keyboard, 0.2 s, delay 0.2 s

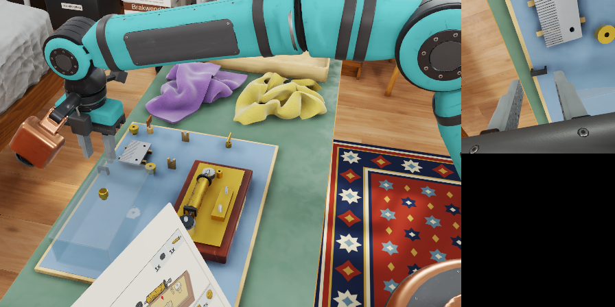R -240 598 700, 0 100 0, 96 0 -29, 39. Camera 662, 1 65 76, 100 -2 0

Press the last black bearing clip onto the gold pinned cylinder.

> f11 e1
